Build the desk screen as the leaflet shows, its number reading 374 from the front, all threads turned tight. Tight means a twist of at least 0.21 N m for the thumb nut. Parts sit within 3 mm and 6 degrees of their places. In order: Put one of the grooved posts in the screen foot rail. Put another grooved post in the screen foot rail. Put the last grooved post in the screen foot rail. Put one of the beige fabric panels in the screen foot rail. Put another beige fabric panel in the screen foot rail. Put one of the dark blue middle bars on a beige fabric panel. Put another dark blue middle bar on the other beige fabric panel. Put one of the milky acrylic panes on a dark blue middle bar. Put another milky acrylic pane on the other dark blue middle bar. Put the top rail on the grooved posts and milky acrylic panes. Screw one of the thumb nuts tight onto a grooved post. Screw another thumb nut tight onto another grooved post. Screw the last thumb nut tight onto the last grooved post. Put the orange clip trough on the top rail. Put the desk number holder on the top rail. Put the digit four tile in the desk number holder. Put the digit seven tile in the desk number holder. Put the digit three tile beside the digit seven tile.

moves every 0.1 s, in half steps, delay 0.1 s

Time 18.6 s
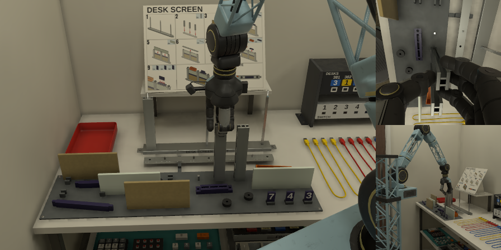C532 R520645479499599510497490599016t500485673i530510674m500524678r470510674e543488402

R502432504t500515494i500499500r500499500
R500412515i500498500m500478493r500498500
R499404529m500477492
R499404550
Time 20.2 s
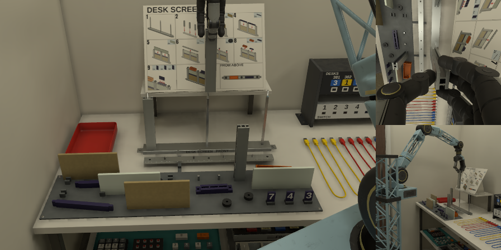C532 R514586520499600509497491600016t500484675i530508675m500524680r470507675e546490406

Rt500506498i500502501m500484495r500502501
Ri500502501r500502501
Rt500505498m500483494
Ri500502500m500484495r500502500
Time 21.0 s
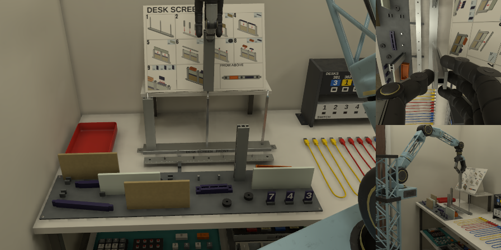C532 R513588522499599510497490599016t500482676i530511676m500522679r470511676e545491408

R500510500t500511496m500484494
R502512499t500512496i500498500m500483494r500498500
R500498500
Rr500499499
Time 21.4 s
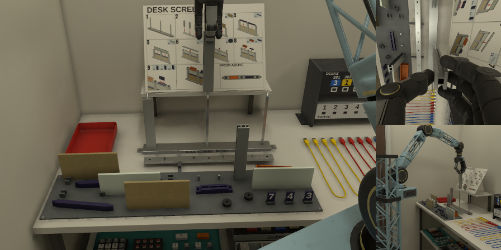C532 R513589522499599510497490599016t500483676i530511676m500522679r470510676e545491408

hold
R501500497
hold
hold
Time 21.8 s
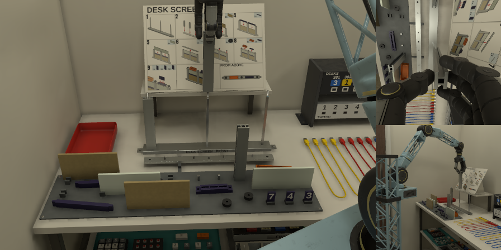C532 R513589522499599510497490599016t500483676i530510676m500522679r470509675e545492408

R501496497t500509497i500501500m500485495r500501501
R502492495t500508497
Rt500507497r500502501
Ri500501500m500486495
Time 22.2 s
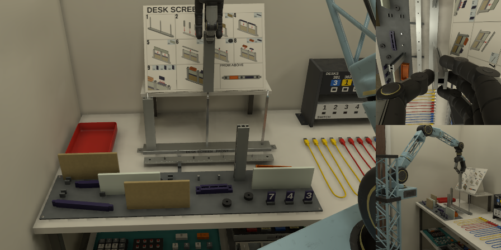C532 R513588522499599510497490599016t500482676i530510676m500522679r470510676e545491408

Ri500501500m500485494
Rm500484494
Rt500508497
R499500498t500510497m500484494r500499500
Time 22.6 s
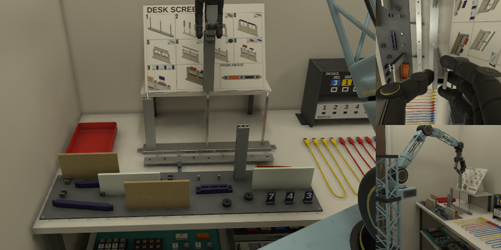C532 R513588522499600510497490599016t500482676i530511676m500522679r470511676e545491408

Ri500499500m500483494
R499504498
R500506500t500510496
R500510500m500485495
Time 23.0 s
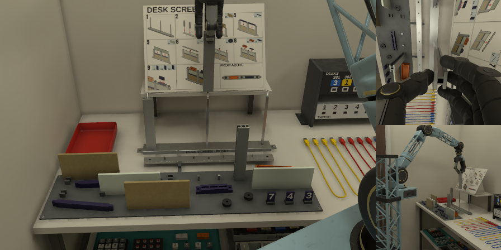C532 R513588521499599510497490599016t500482676i530511676m500522679r470510676e545491407

R500498500t500508497
Ri500501500m500485495r500501500
hold
hold
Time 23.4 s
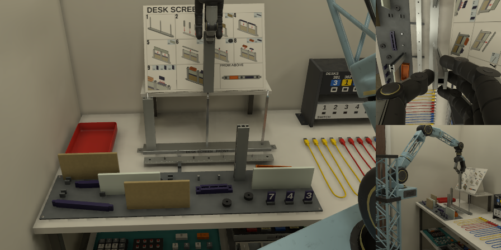C532 R513589522499599510497490599016t500482676i530511676m500522679r470510676e545491408

hold
hold
Rm500483494
R499496498
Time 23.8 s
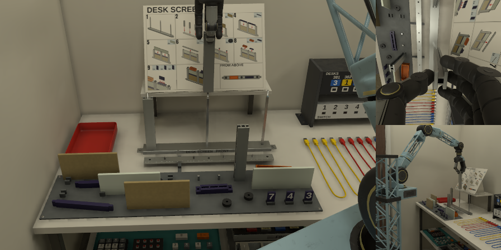C532 R513589522499599510497490599016t500482676i530511676m500522679r470511676e545491408

hold
R500496496
hold
hold
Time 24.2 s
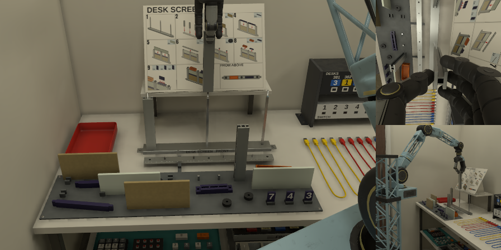C532 R513588521499600510497490599016t500482676i530511676m500522679r470511676e545491407

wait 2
R499500498
hold
R500504500
R500508500
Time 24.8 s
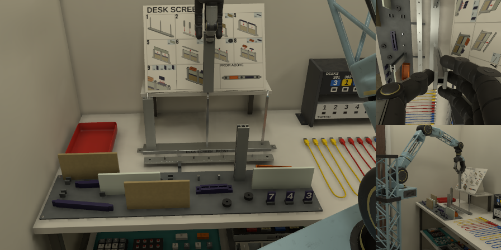C532 R513588521499599510497490599016t500482676i530511676m500522679r470511676e545491407

R500510500
R500508500
R500508500
R500508500
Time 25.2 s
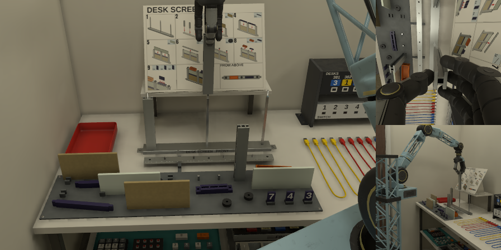C532 R513590521499600510497490599016t500482676i530511676m500522679r470511676e545491408

R500506500
hold
hold
hold
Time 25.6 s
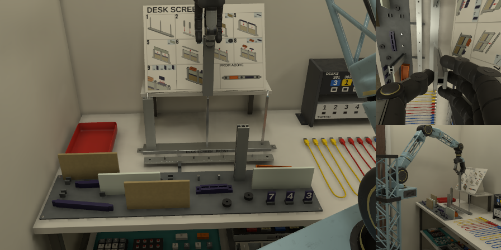C532 R513592521499599510497490599016t500482676i530511676m500522679r470511676e545491408

R501512497
R501526497
R500540500
R499546503
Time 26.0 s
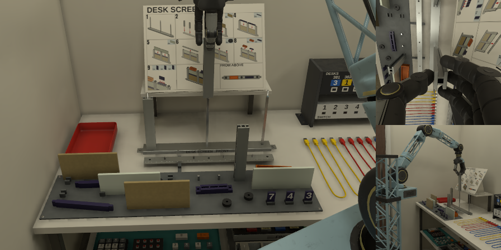C532 R513595521499600510497490599016t500482676i530511676m500522679r470511676e544492409

R501560502
R501572502
R501580502
R501584502
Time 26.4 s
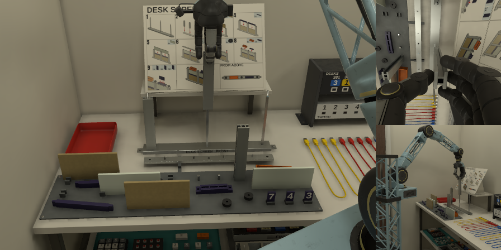C532 R513606521499600510497490599016t500482676i530511676m500522679r470511676e543495412

R501588502
R501590502
R501588502
R501582502
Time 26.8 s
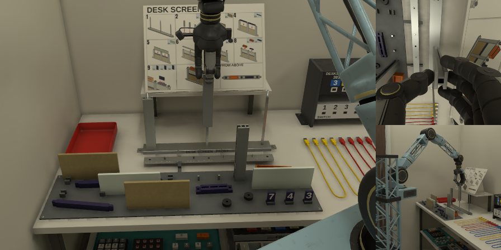C532 R513624522499600510497490599016t500482676i530511676m500522679r470511676e541501418

R501570502i500499500m500485495r500499500
R501558502m500483494
R502542499
R502526499
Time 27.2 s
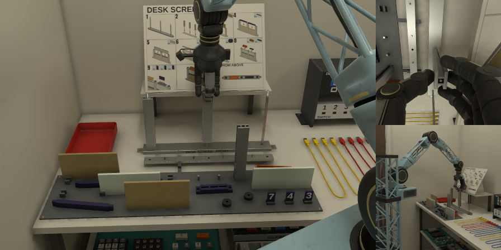C532 R513640523499600510497490599016t500482676i530511676m500522679r470510676e539507424

R500512500
Ri500501500m500484494
hold
hold
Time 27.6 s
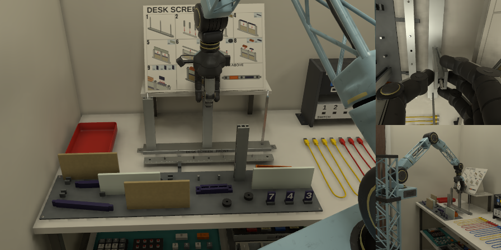C532 R513643523499599510497490599017t500482676i530511676m500522679r470510676e538509425

R500502500t500504499m500492498
R500504500t500499500i500499500m500499500
R500502500i500499500m500501500r500501500
Rt500499500i500501500
R500500500t500499500i500502500m500501500r500502500
R502494499t500499500r500502500
R500480500t500494499i500506500m500504499r500506500
R500462500t500491499i500511501m500507498r500512501
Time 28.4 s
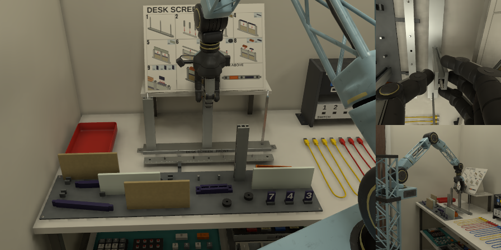C532 R513643523499599510497490599021t500480676i530512676m500524680r470511676e538508425

R503448497t500489500i500515502m500509499r500515502
R506444489i500513502m500506500r500513502
R517454469t500495500m500502500
R530468446m500499500r500504500
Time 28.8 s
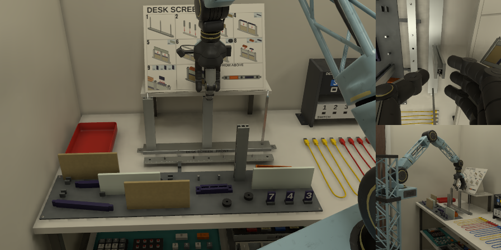C532 R513634522499599510497490599038t500471676i530525678m500532678r470525678e540504421

R543484426m500497500
R551494414
R553504409r500501500
R552508407
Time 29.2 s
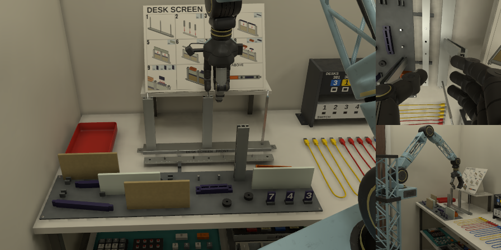C532 R521630508499599511497489599038t500469676i530529678m500530678r470529678e545493410

R551512409
R546512414
R536516426
R527520441
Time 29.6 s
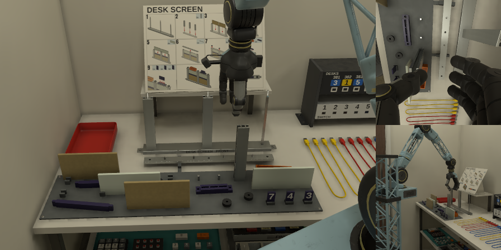C532 R532632489499599511497489599037t500468676i530529678m500530678r470529678e551484400

R518520460
R511516474
R504508488
hold
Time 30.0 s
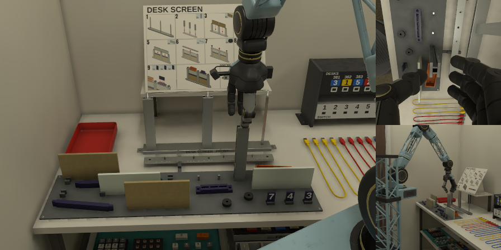C532 R536636480499599510497490599037t500468676i530529678m500529678r470529678e553482396

hold
R500500500
R500502500t500502500i500498500m500498500r500499500
R500512500t500501500i500499500m500499500r500501500
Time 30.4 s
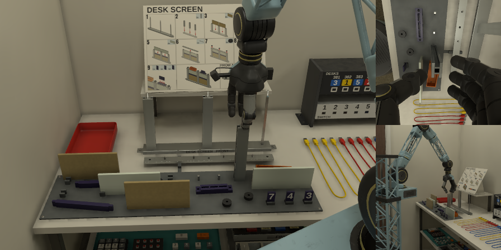C532 R536637479499599510497490599037t500469676i530529678m500529678r470529678e553482397

R500524500t500506498i500497499m500496499r500497499
R500534500500502500500t500501500i500499500m500498500r500499500
R502538499m500499500r500501500
R500532500t500506498i500496499m500496499r500497499
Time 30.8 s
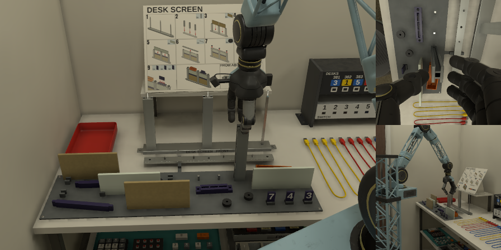C532 R536642479499600510498490599032t500471675i530527678m500527678r470528677e552484399

R500524500t500500501i500499500m500499500r500500501
R500514500t500500501
Rt500505499i500497500m500497500r500498500
Rt500500501i500500501m500501500r500499500
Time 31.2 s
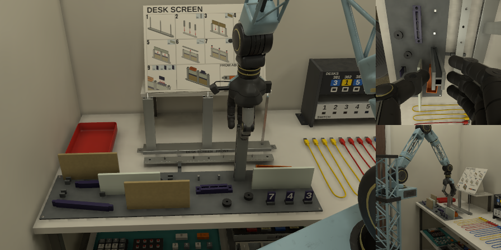C532 R536646479499599510498490599030t500472676i530526678m500525678r470528678e550487403

Rm500501500r500498500
Rt500500501i500499500m500499500
Rt500504500i500495500m500494500r500495500
Rt500508500i500492500m500491500r500492500
Rt500505500i500495500m500491500r500490500
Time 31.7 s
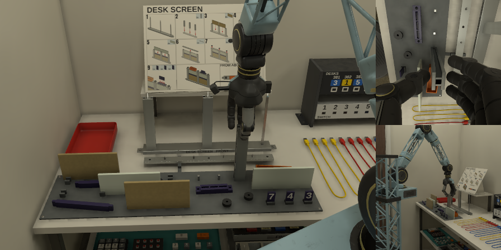C532 R536646479499599510498490599023t500475676i530522678m500522678r470524678e550486403

Rt500505500i500494500m500495500r500495500
Rt500499500i500495500m500501500r500495500
Rt500506498i500497499m500497499r500499499
Rt500515494i500494497m500491496r500494497
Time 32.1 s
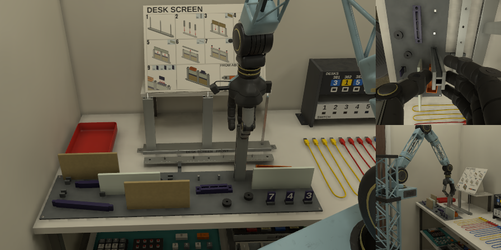C532 R536646479499599510498490599019t500477677i530516678m500520679r470517678e550486403

Rt500523490i500491496m500486495r500491496
Rt500523489i500491496m500484494r500491496
R500498500t500520491m500481494r500493498
R499486498m500479493
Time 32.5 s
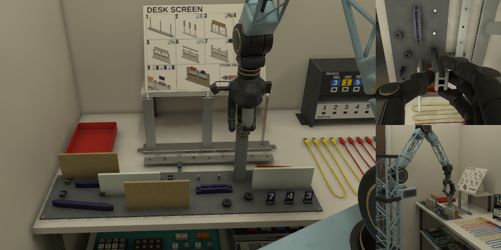C532 R536646480499599510498490599015t500484674i530507674m500523679r470508674e550486403

R502472499t500516493m500478493
R502452499i500499500m500477492
R503438503t500514494
R509422516i500501501m500478493r500501501
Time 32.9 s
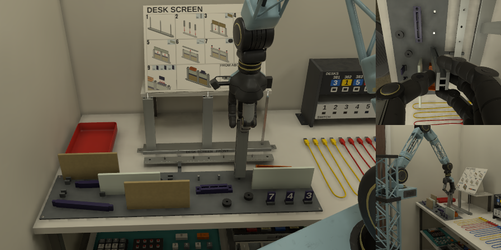C532 R536641479499599510498490599015t500484674i530505673m500523679r470506674e552484399

R519416531t500512495
R534414544
R544420553t500511496i500501501r500501501
R550422557t500510496i500502501m500480493r500502500
